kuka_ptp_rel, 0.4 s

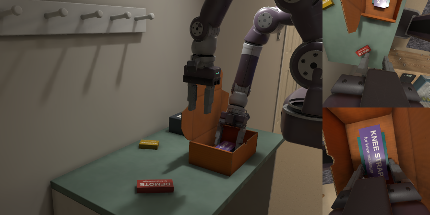R joints 4 31 63 76 65 27 -156, 381 -117 38, 0 41 -91, 100 0 0, 74. L joints -6 22 -4 133 -1 28 -83, 364 156 250, 1 0 -100, -100 1 -1, 41. Torso joints 788. Base. Camera -35 905 487, 56 -78 -27, -81 -59 2

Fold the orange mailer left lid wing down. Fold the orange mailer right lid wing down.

R: PTP_REL {A1 -0.03, A2 -8.22, A3 -4.31, A4 9.47, A5 -6.36, A6 0.91, A7 6.80}
